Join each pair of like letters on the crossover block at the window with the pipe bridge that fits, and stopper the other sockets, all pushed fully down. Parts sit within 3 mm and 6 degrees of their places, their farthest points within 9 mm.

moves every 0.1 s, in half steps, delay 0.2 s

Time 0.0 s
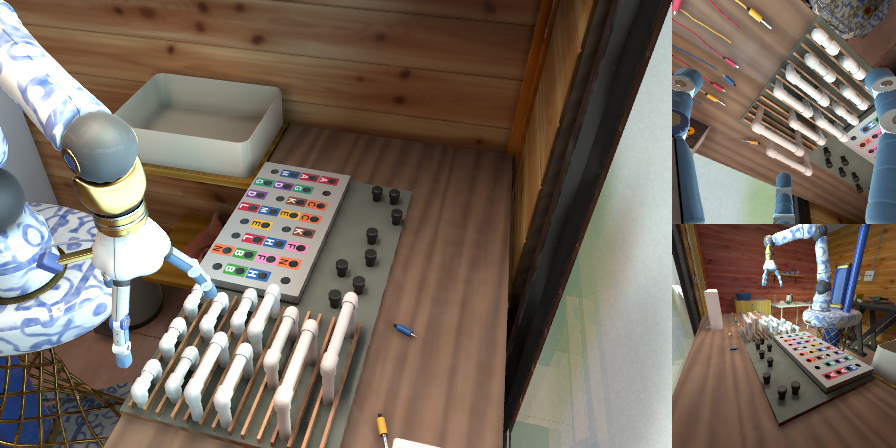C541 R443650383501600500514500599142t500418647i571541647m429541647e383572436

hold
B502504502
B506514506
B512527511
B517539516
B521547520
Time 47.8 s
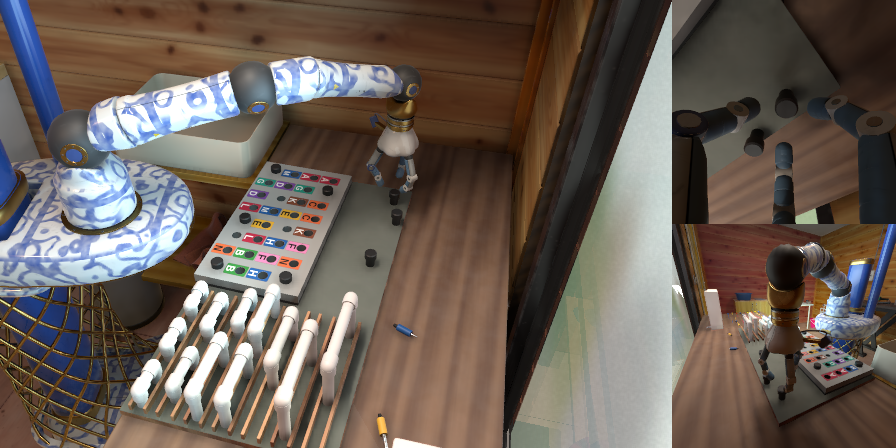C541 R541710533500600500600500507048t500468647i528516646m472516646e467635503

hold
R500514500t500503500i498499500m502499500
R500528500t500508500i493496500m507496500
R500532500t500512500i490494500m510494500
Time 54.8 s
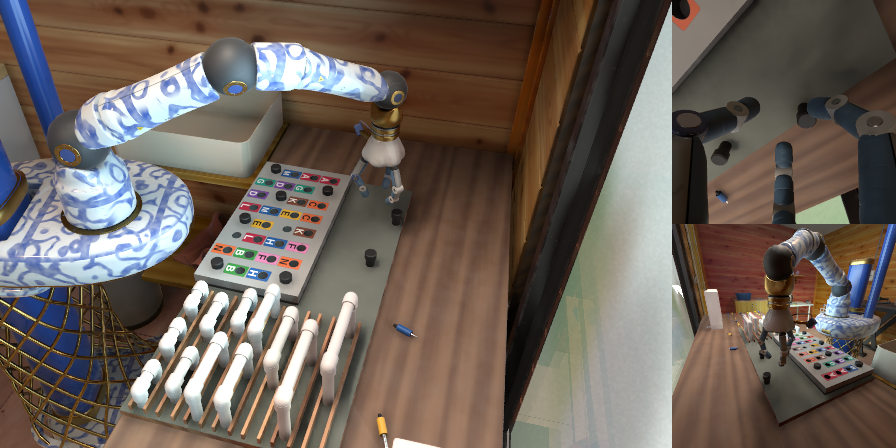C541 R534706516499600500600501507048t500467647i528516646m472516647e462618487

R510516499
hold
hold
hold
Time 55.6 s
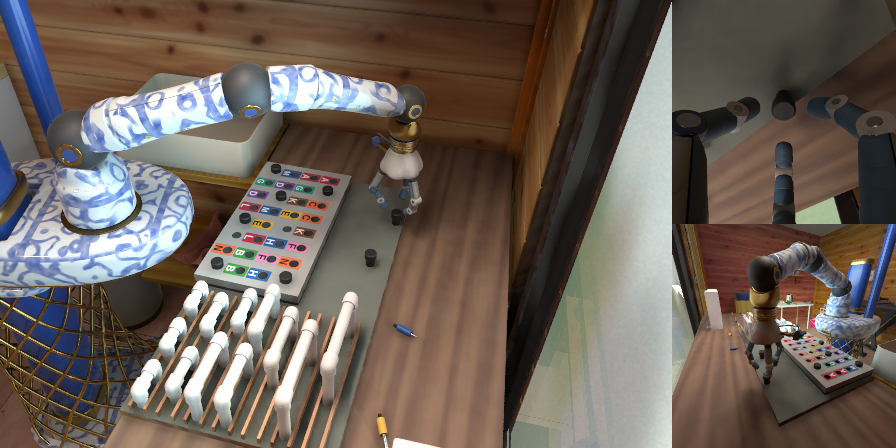C541 R541712515501600500600499507047t500468647i528516646m473516647e466629490

R500514500t500504499i496498499m505497498
Rt500514494i483490492m518490491
Rt500506498i493496497m508496497
Rt500518492i479488488m521488488
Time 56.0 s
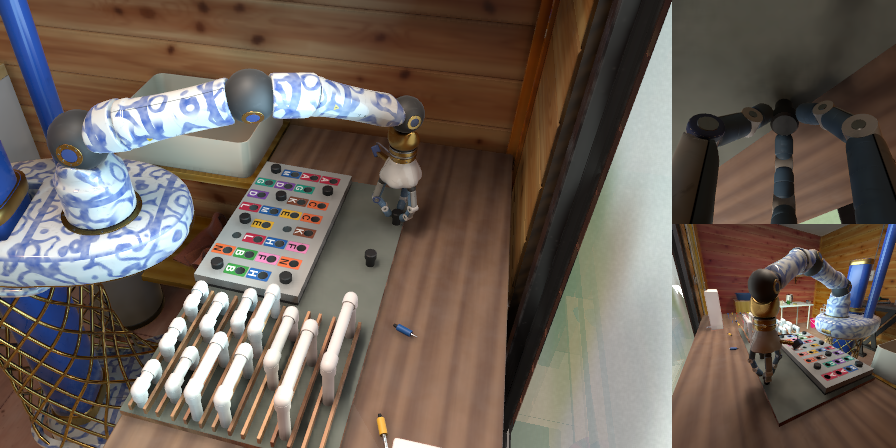C541 R541718515501600500600499507024t500481647i518510647m483510647e467632490

Rt500528484i467481475m533481475
Rt500532479i463479468m537478468
Rm536479468
Rm535479469
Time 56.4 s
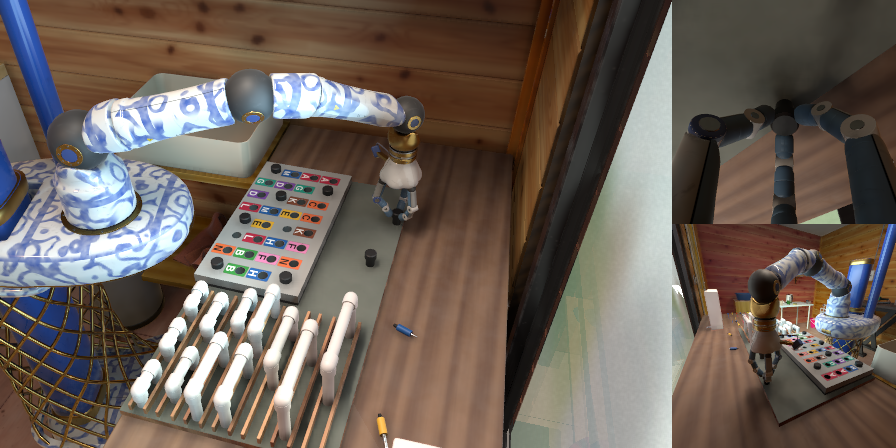C541 R541718515501600500600499507019t500483646i516509646m486509646e467632490

R498496500t500530480i464478469e497498490
R492480499
R482462495
R457450491
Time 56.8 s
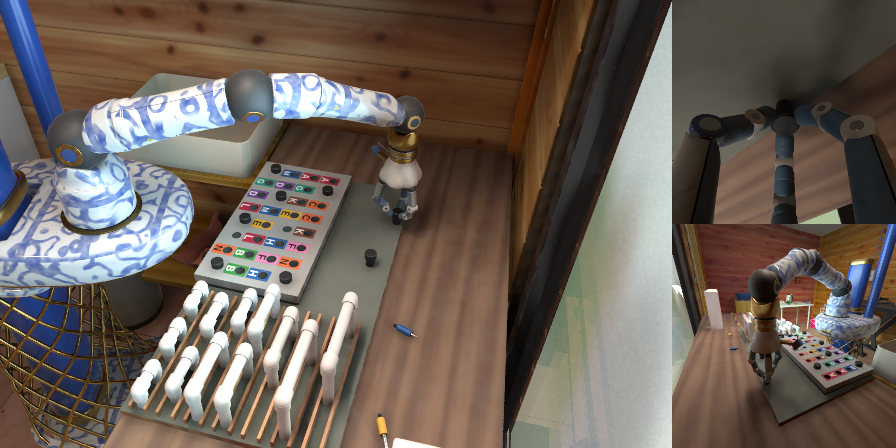C541 R541718515501600500600499507018t500483646i516510646m486509646e467632490

R431446485
R414452481
R408464479
R404474479
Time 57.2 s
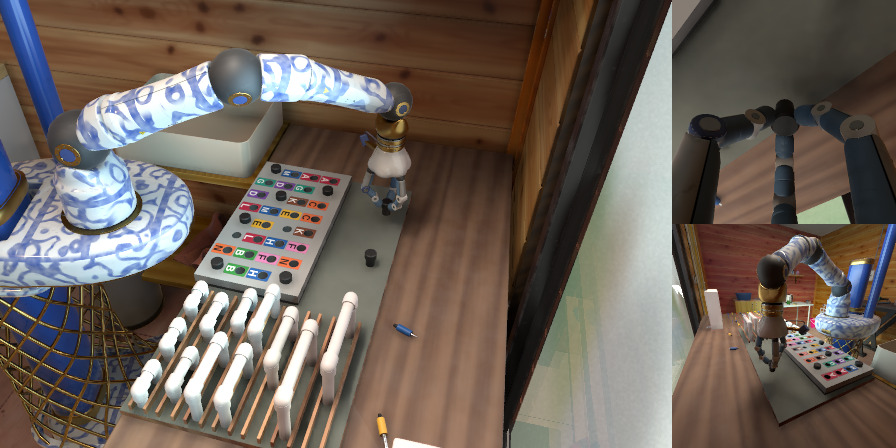C541 R533708513501600500600499507018t500483646i516510646m486509646e461617484

R402480480
R402486480e440438475
R402492480
R402500478
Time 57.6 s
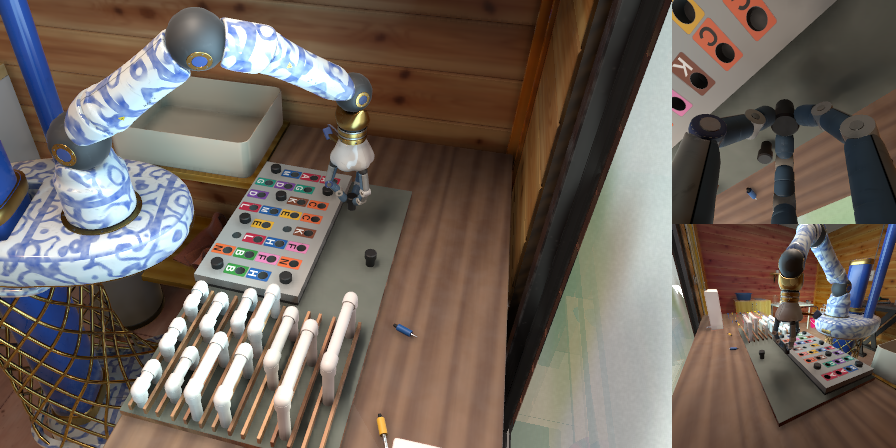C541 R512702509502600500600498507018t500483646i516510646m486509646e448598478

R402508480
R410518481
R423526484
R449530490
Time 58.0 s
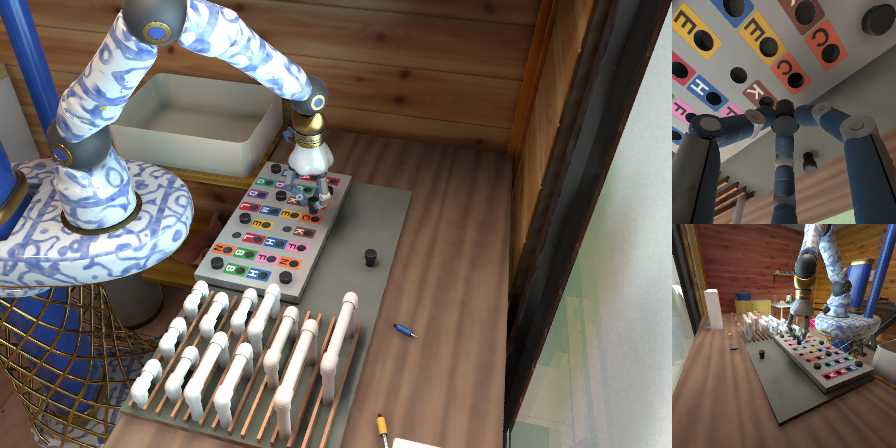C541 R491702504502600500600498507018t500483646i516510646m486509646e435587475

R473526494
R490516499
hold
R500500500
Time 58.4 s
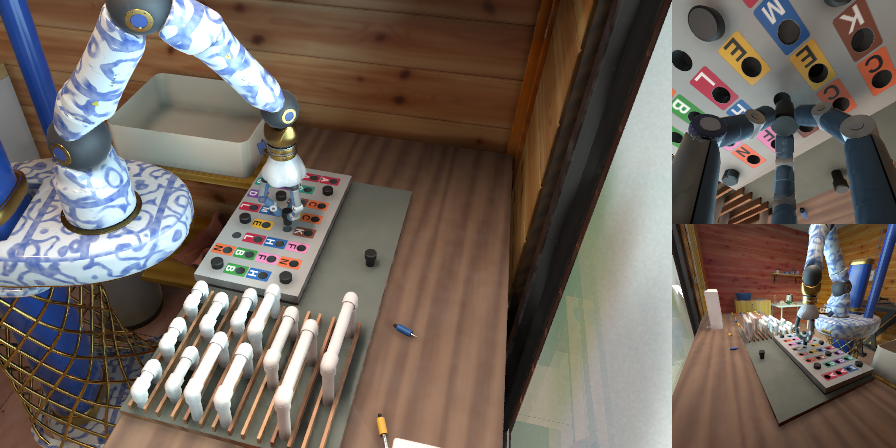C541 R479708502501600500600499507018t500483646i516510646m486509646e431584476

hold
hold
R502506498
R502514498
R502516498
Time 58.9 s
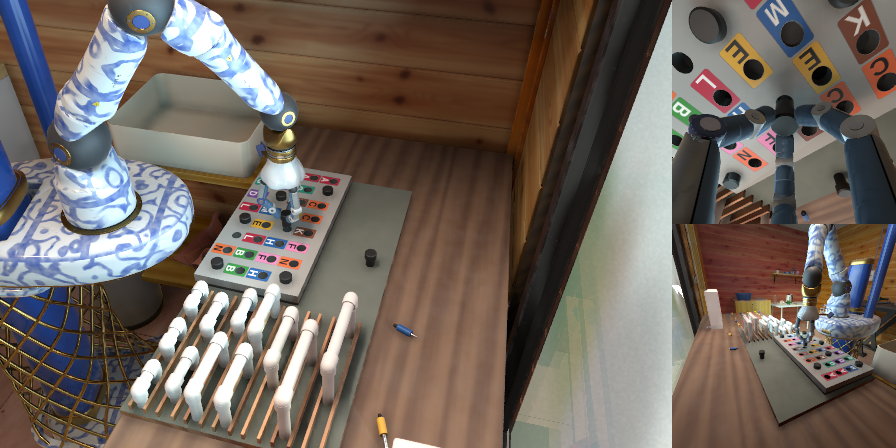C541 R479709502501600500600499507018t500483646i516510646m486509646e432585476

R500516500
R500520500
R500526500
R500530500
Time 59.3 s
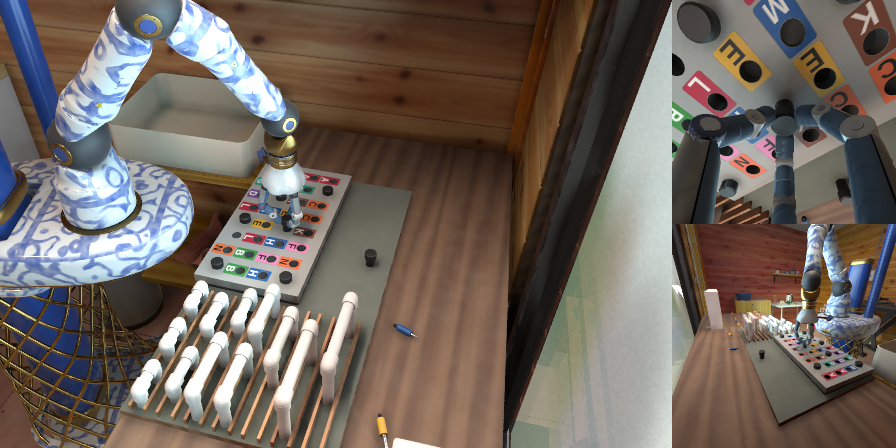C541 R479712502501600500600499507018t500483645i516510645m486509646e434586476

R500532498
R500524498
R500514500
hold
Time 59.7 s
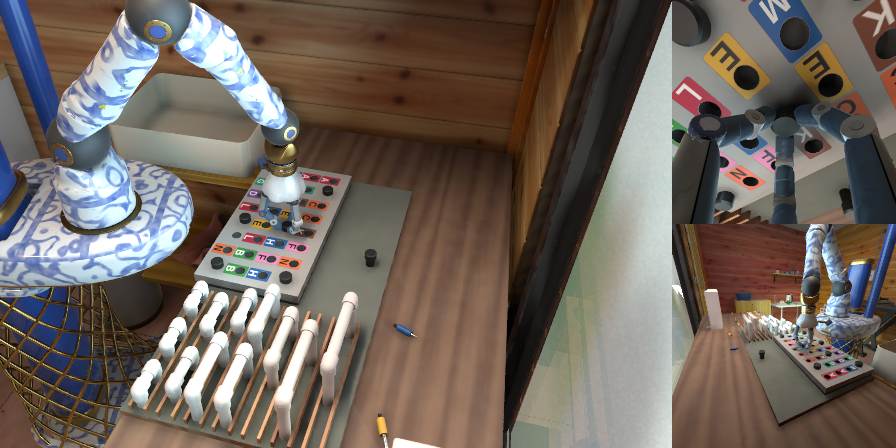C541 R479717501501600500600499507018t500484645i516510645m486509645e437588476

hold
R500508500t500516492i479488488m520488488
R500502500t500501500i499500500m501500500
R500502500t500499500i501500500m499500500e501502492
Rt500499500i501500500m499501500
Rt500498499i501500499m499500499
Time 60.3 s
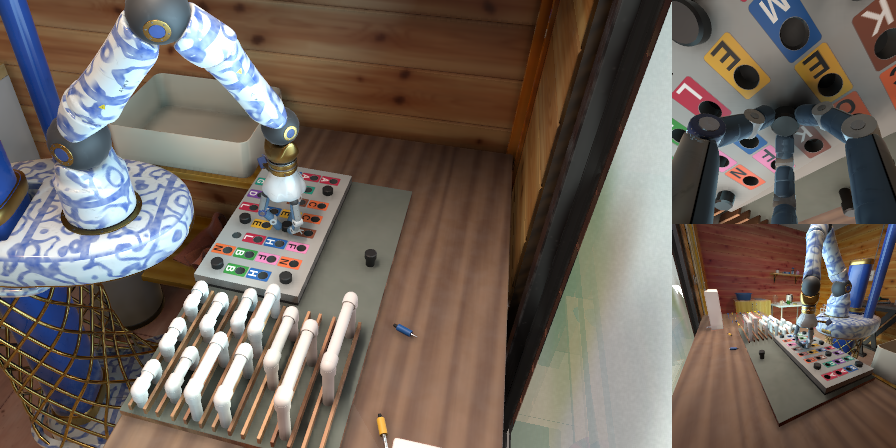C541 R479716501501600500600499507021t500482646i517510646m485510646e437588476

Ri501501500m499501500
Rt500495500i504502500m494503500
Rt500494501i505503501m493503501
R502496500i504502501m495502501
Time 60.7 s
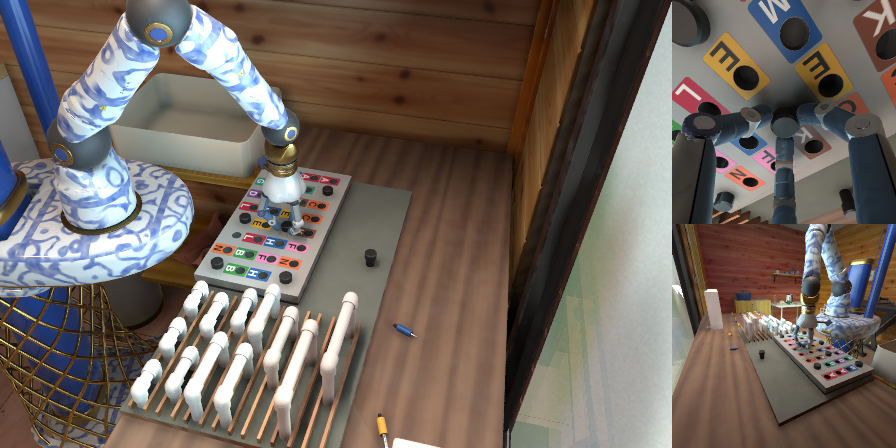C541 R479717501501600500600499507025t500480645i519511646m483510646e438589475

R508482497t500492501i507504501m493504501
R517466493500502500500t500493500m494503500
R539458481498504500500t500494500
R562458471496506502500t500497500
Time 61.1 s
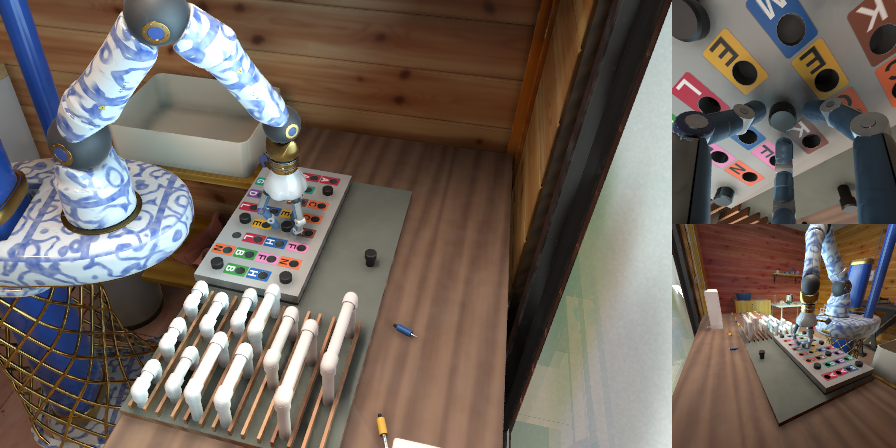C541 R481714501501600500600499507040t500472646i525514647m476514647e437588475

R578466466496508502500
R581476464496510502500
R583484463496510502500
R585492463496508502500
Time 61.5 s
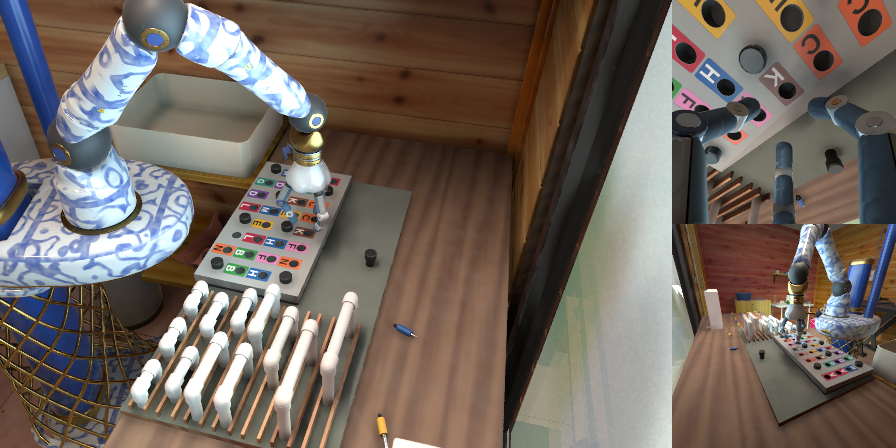C541 R494706495499600498600501501048t500468646i528516647m472516646e437589472

R585500461496508500500
R583508463494510500500
R576520466494510500500e548562496
R566530473496506500500
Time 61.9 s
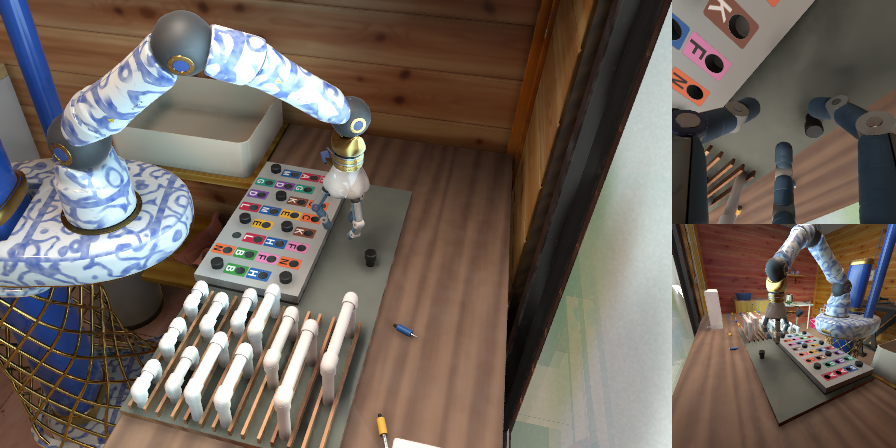C541 R513704486497600496600503495048t500468646i528516647m472516646e446598470

R543530481498504500500
R521526490
R508516497
hold
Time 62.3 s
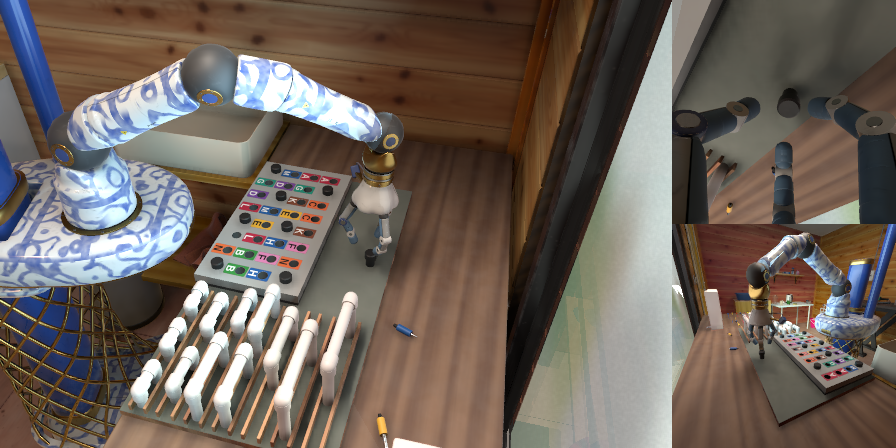C541 R524710481494600494599505490048t500468646i528516647m472516646e456611470

hold
hold
R498514500t500505500i495497499m504498500
R498528500t500511500i490494499m509495500
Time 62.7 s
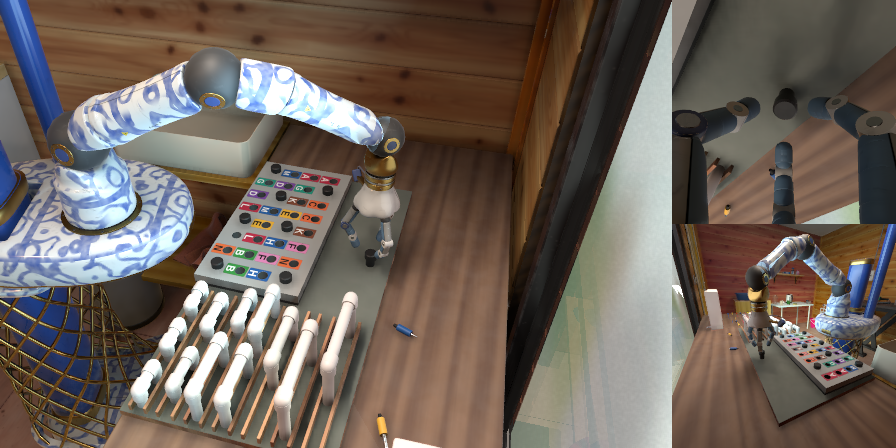C541 R525712481495600493599504490048t500468646i528516647m472516646e457613470

R500530500t500512500i489494500m510494500
R500524500t500512500i490494500m510494500
R500514500t500503499i496498499m504498499
Rt500513494i483490491m517490491
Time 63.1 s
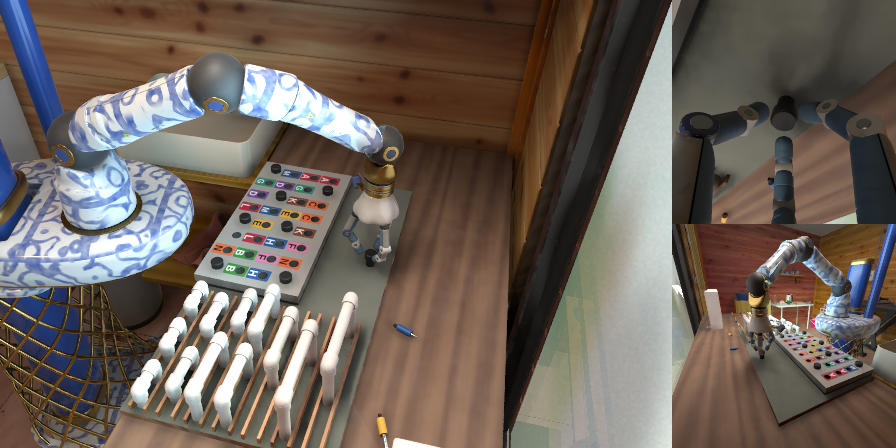C541 R525717481495600493599504490029t500478646i519511647m480511647e458615470

Rt500524486i471483479m530483479
Rt500531480i464479469m537479469
Rt500529481m536480470
Ri465480470
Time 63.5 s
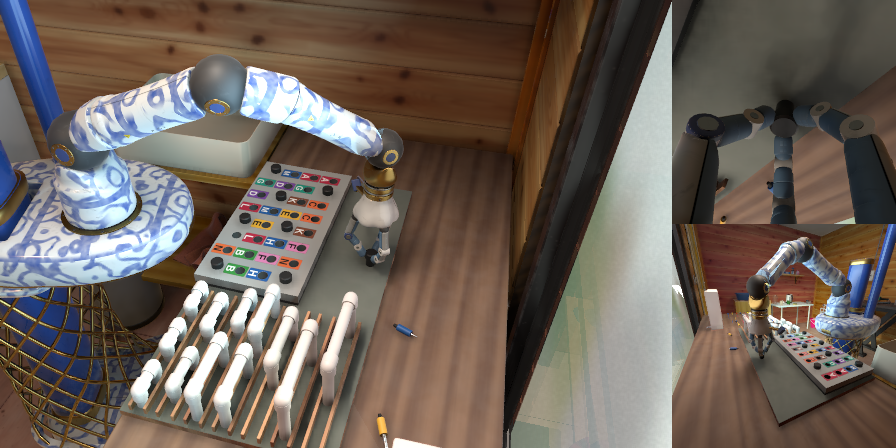C541 R525718481495600493599504490019t500483645i515509645m484509645e458616470

Rt500528482
hold
R498496500
R492482503500502498500
R480464504500504498500
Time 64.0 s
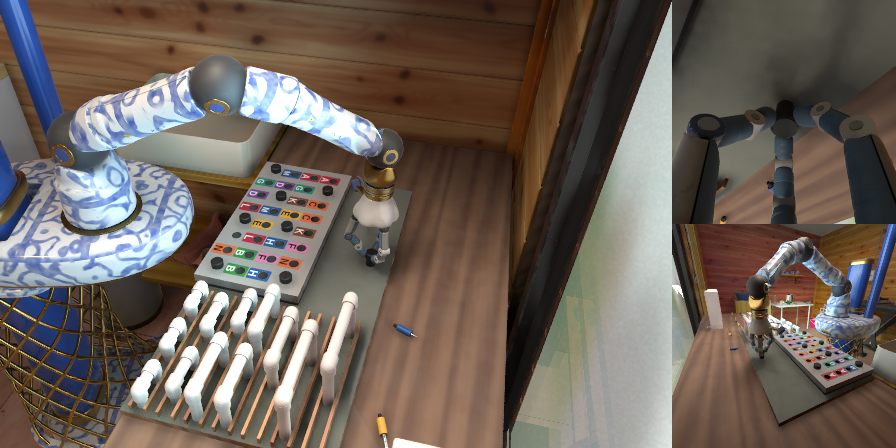C541 R525718481495600493599504490018t500484645i515509645m484509645e458616470

R455452510500506500500
R429450516500510502500
R413456519500512502500
R407466519500512502500e442432502
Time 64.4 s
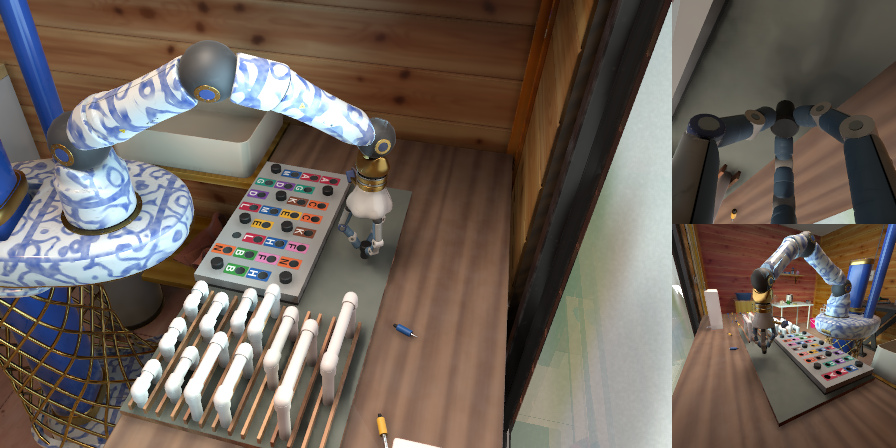C541 R520711482496600493599503487018t500484645i515509645m484509645e454608470

R405474521500512502500e442438504
R405480521500514502500e441444511
R403486522500514502500
R401490522500514502500
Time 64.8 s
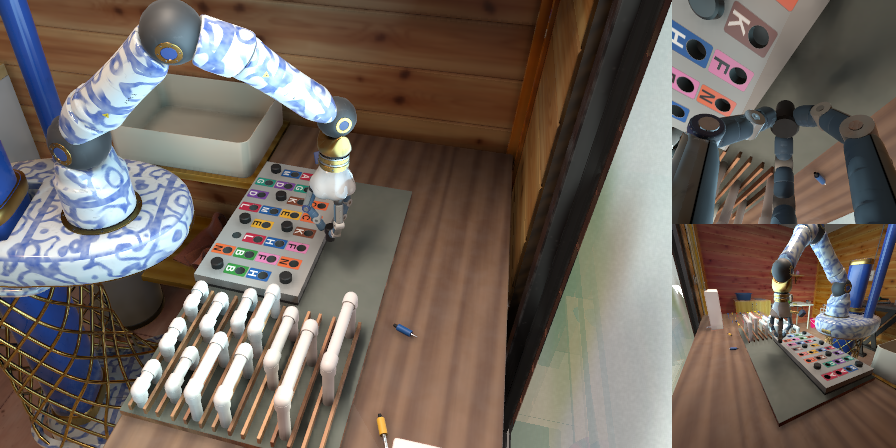C541 R501704486496600493598503478018t500484645i515509645m484509645e441592471

R401494522500514502500
R401498522500514502500
R401502522502514502500
R405508519502512502500
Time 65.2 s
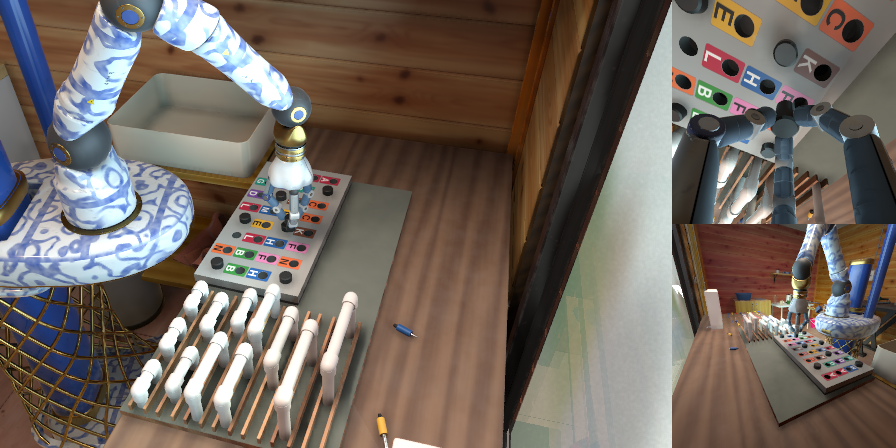C541 R480701491495600494595502468018t500484645i515509645m484509645e428582476

R411518519500512502500
R423528518500510502500
R449530512500508502500
R472524504
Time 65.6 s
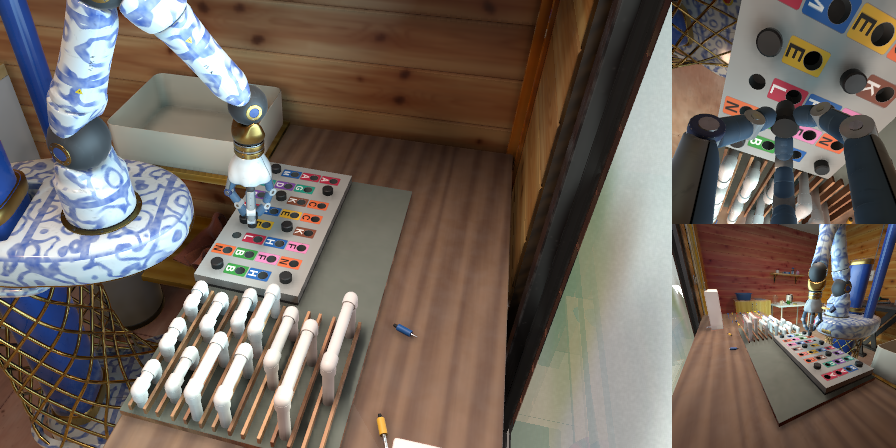C541 R459703495495600495591502459018t500484645i515509645m484509645e417576482

R490514503
R498506500
hold
hold
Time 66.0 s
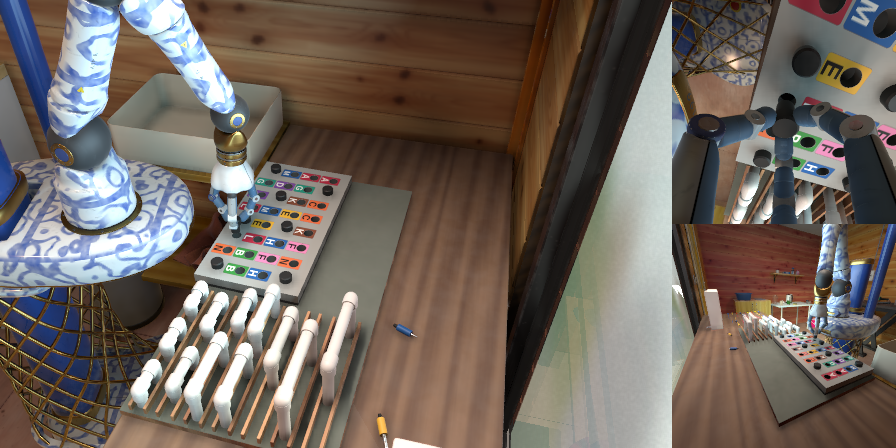C541 R452709497494600495590503456018t500484645i515509645m484509645e418576483

R500506500502500498500
R500512500502500496500
R500516500
R500516500
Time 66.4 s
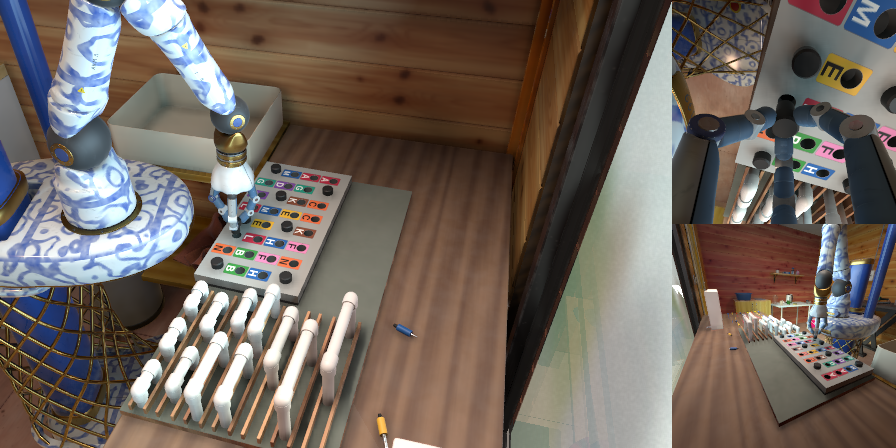C541 R452710497495600495590503456018t500484645i515509645m484509645e418576483

R500522500
R500526500
R500532498
R500532500
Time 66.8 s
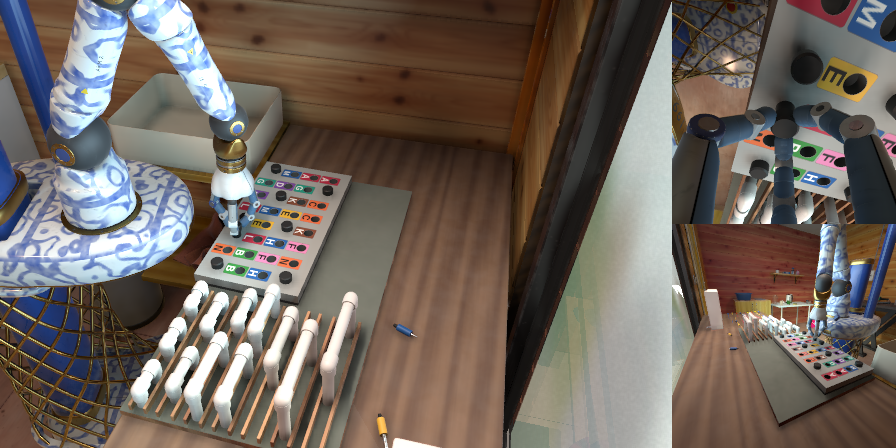C541 R452713497496600496590502456018t500484644i515509645m484509645e422578483

R498522500
hold
hold
R500506498t500521487i473484480m528484480
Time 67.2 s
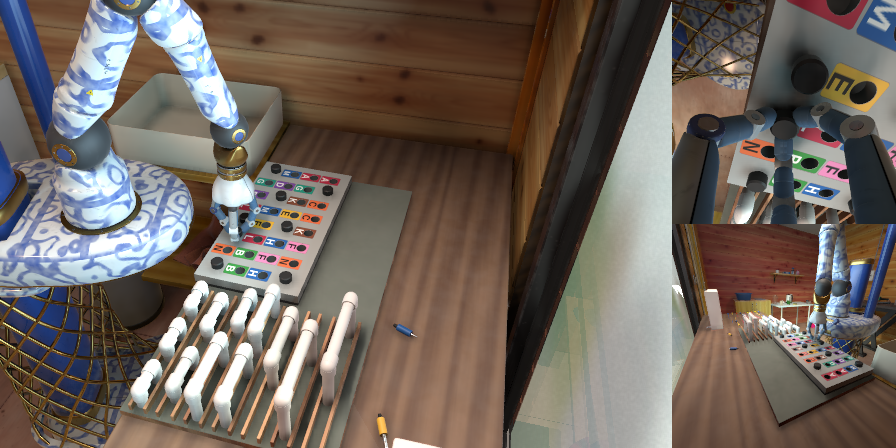C541 R452717497496600496590502456018t500484644i515509644m484509645e426580484

R500500498t500508496i490494495m511494495
Rt500499500i499500500m500500501
R500502500t500499500i500501500m499501500
Rt500499500i501501500m499501500
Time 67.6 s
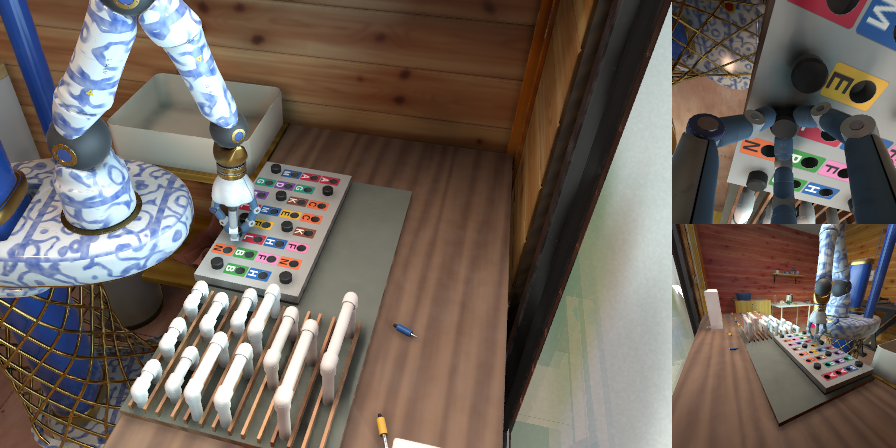C541 R452717497496600496590502456019t500483644i515509645m484509645e425580484

Rt500498499m499501499
Rt500498500i502501500m499501500
R500496498t500498500m499501500e499500490
R500480496t500491501i509505501m493504500
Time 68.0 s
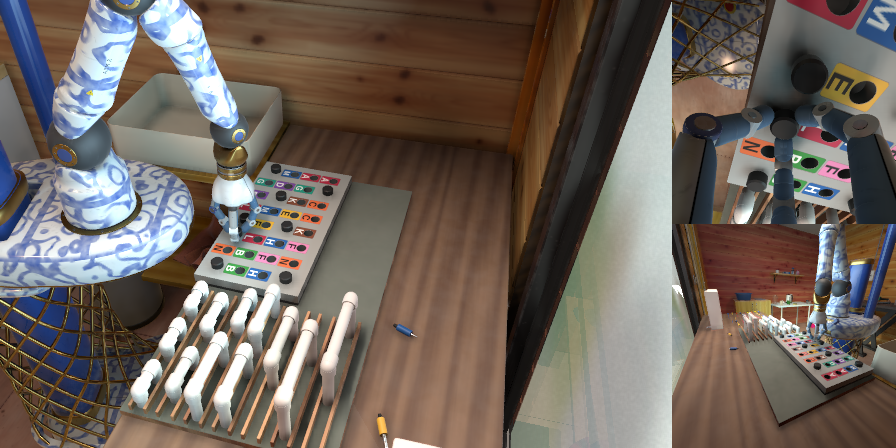C541 R452717497496600496590502456024t500481645i517510645m481510646e426580484

R503460490502500500500t500485502i514508502m488507501
R509446465504496502500t500484502i514507501m487508501
R515442437504494506500
R511454415507492508500
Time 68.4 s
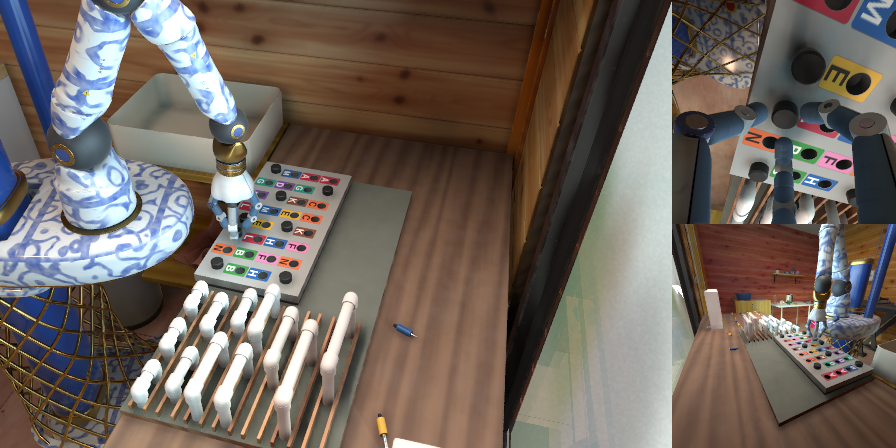C541 R452713496496600496590502456039t500473645i523514646m476513646e421578481

R505468403507490510500t500498500i502501500
R490480400507490510500
R476488402505492508500
R461496407505492508500
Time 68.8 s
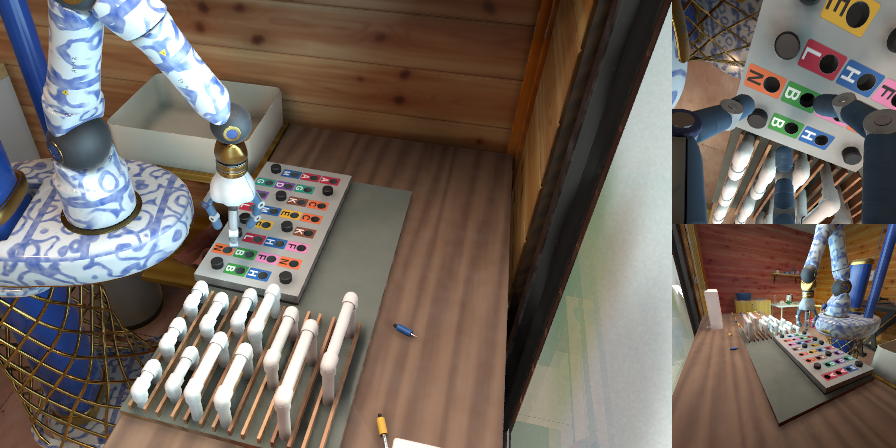C541 R454702479491600500592508462059t500462647i533519646m467519646e411575474

R451506414505490510500
R452518421505490510500
R461528431503492508500
R476532452500494506500
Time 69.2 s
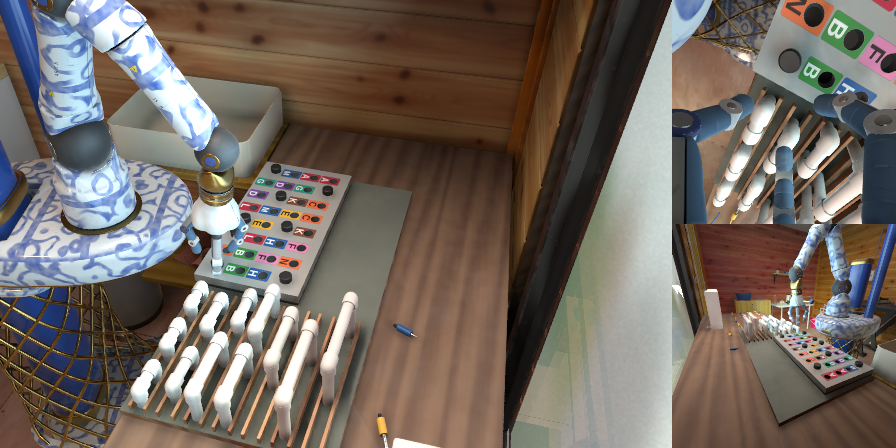C541 R446701459485599505594515469060t500462647i533519646m467519646e407575467

R490528475
R497516492e506510479
Re501504490
R500500500
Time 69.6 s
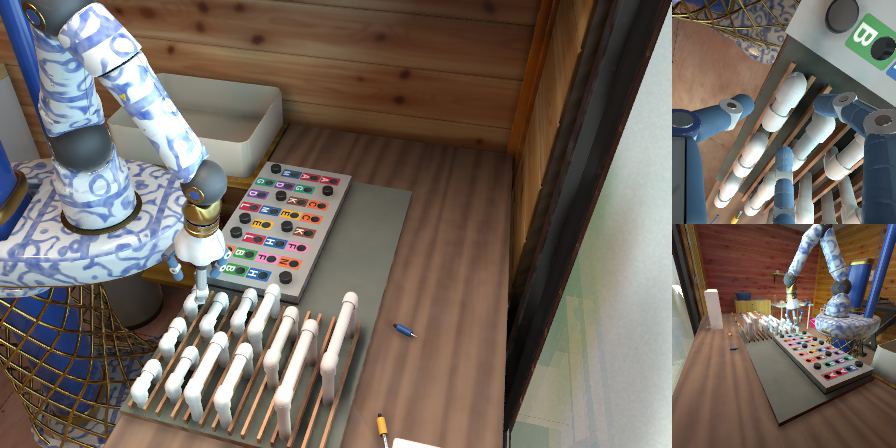C541 R440708448481598506594520473060t500462647i533519646m467519646e409578459

hold
R500504500t500503500i498499500m502499500
R498520500t500508500i493496500m507496500
R498536500t500512500i490495500m510494500
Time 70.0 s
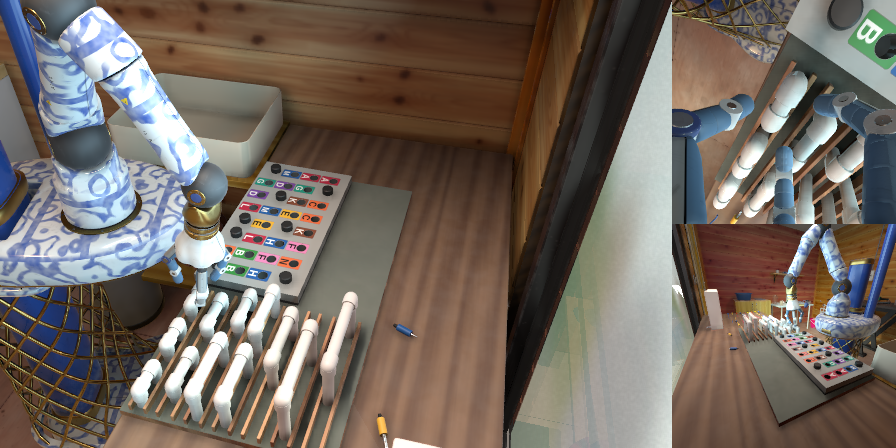C541 R440708448481598505594520473060t500462647i533519646m467519646e409579458

R498534500t500512500i490495500m510494500
R496526502t500512500i490495500m510494500
R496514502500498500500t500511500i490494500m510494500
Rt500502500i492495500m504497500
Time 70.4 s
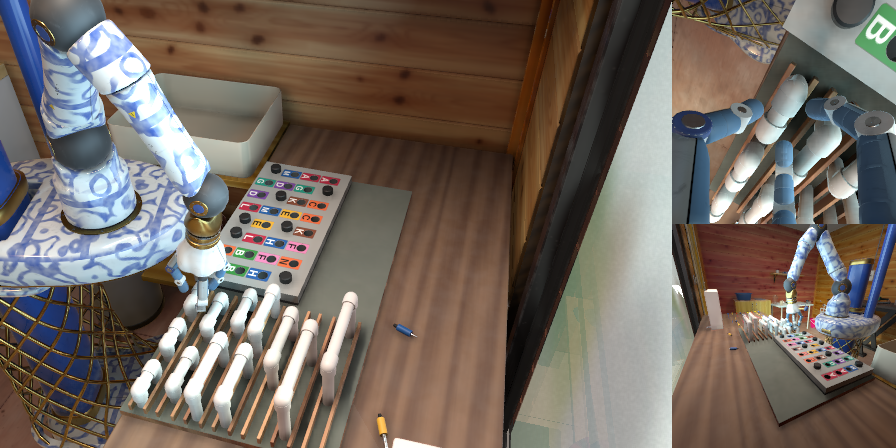C541 R440714448481598505594520473040t500473647i525514646m475514647e413582454

R500500500500500500500t500499499i496496500m499500499
Rt500504499i499497499m503497499
Rt500519493i486490492m518489491
Rt500530485i471482478m532481479
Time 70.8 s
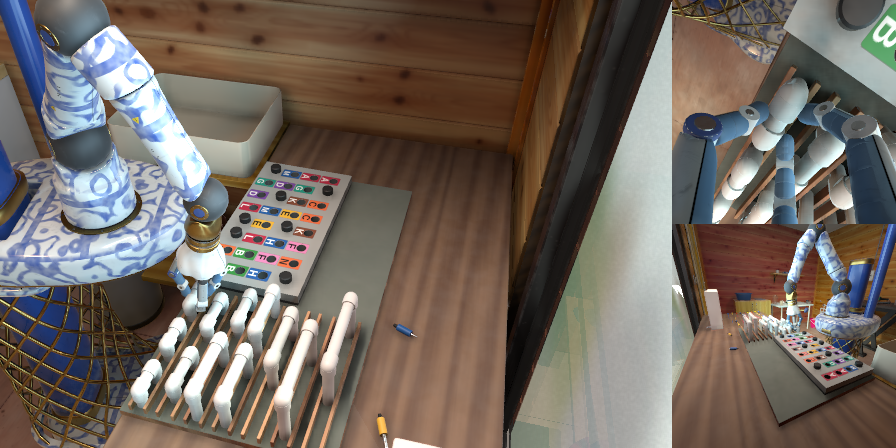C541 R439716448481598505594520474029t500476648i517512647m481512647e414583453

Rt500536477i463477467m537476468
Rt500535478i470478472m529477472
Rt500534479i475479476m521481479
Rt500533480i476479478m520481480
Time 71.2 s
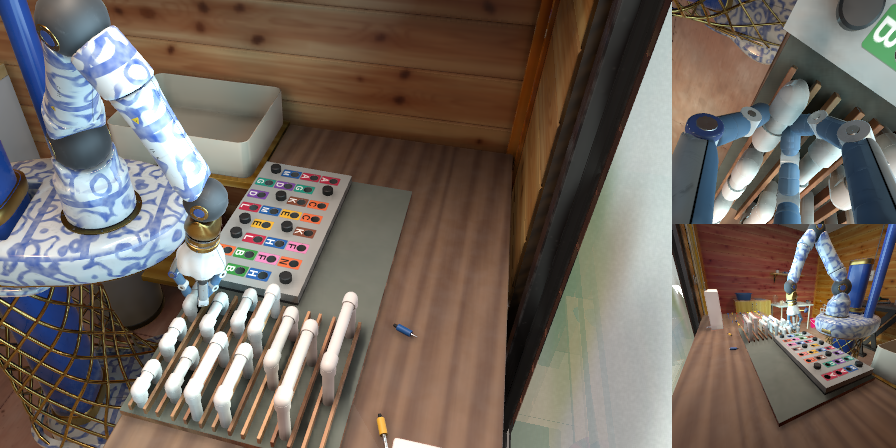C541 R439716448481598505594520474012t500479647i507511642m497509641e414583453

Rt500532481i477479479m520482481
Ri477480479m519482481
R500496500t500531482i478480480m519482482
R500480498m518483483
R502460502
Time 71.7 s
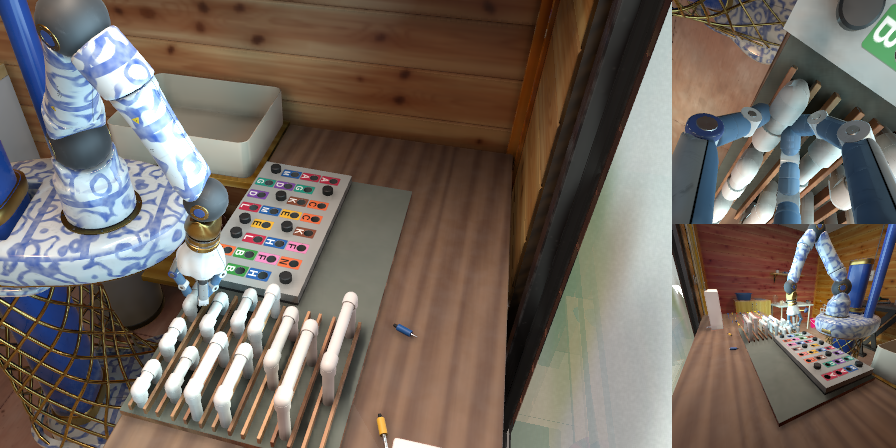C541 R439716448481598505594520474012t500479647i507511642m497509641e414583453

R513442515i479481481m517483483
R527434532t500530483i479481482m517483484
R540444551
R549462564500502500500
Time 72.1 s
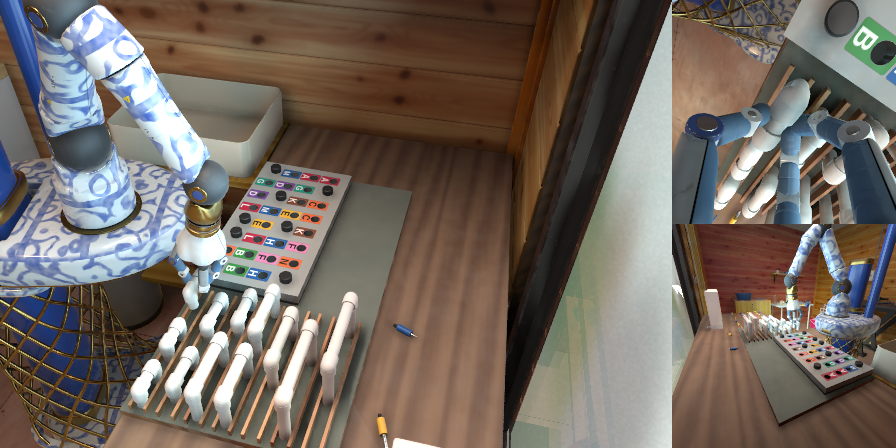C541 R441706450481598505594520474012t500479647i507511642m497509641e409579459

R554482570t500529483
R554498572
R551516564502502500500
R542530555
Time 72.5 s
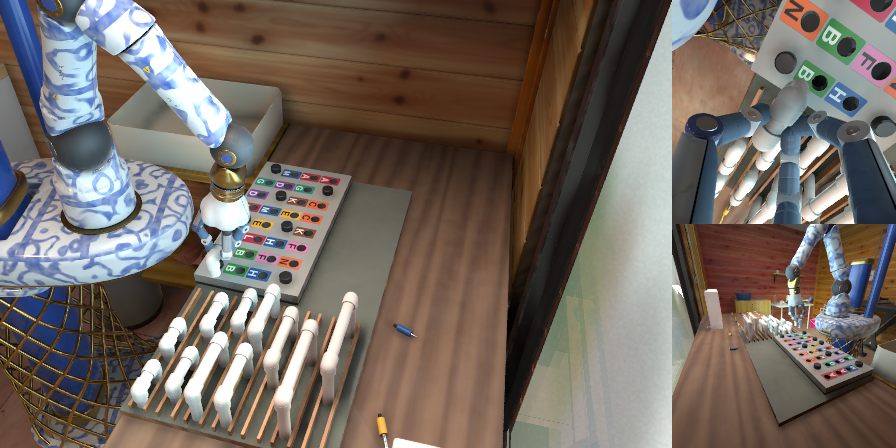C541 R452699464481598505594520473013t500479647i507511642m497509641e410576467

R527532534
R513526517
R504516506
hold
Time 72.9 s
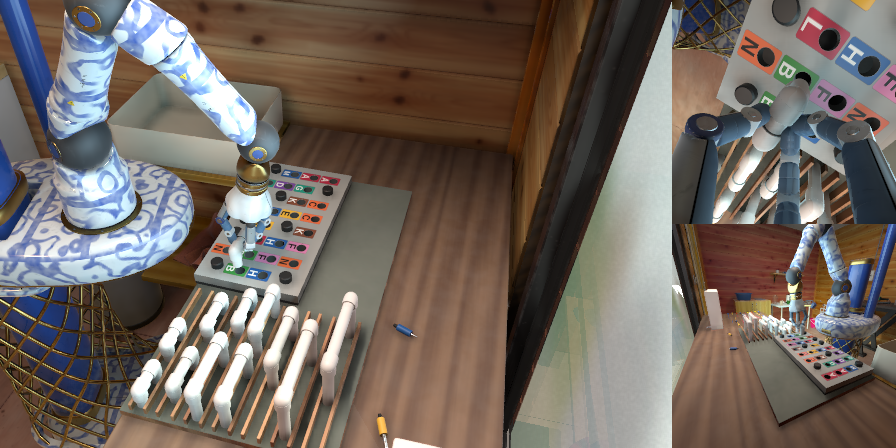C541 R460705474481598505594520472013t500479647i507511642m497509641e420580466

hold
hold
hold
R502506500500496506500
R502514500499494512500e529522484
